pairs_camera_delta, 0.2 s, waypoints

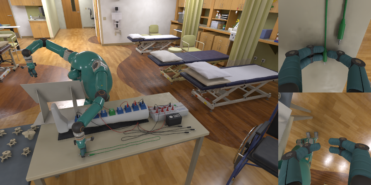R -1010 -151 1563, 0 87 49, -78 -30 54, 19, tips 0 -18 130, 12 17 131, -12 18 130. L -378 419 1103, -1 87 49, 31 47 -83, 7, tips 0 14 129, 12 -9 130, -12 -11 130. Base. Camera 912, 2 -87 -49

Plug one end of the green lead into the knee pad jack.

R: position x=+0 y=+0 z=+0 grip=+1 thumb thumb_x=+0 thumb_y=-1 thumb_z=+0 index index_x=+0 index_y=+0 index_z=+0 middle middle_x=+0 middle_y=+0 middle_z=+0 | L: position x=+0 y=+1 z=+0 rotation rx=+0.1 ry=+0.0 rz=+0.0 grip=-7 thumb thumb_x=+0 thumb_y=-15 thumb_z=-10 index index_x=+0 index_y=+10 index_z=-7 middle middle_x=+0 middle_y=+12 middle_z=-7 | base forward=+0 left=+0 turn_left=+0.0
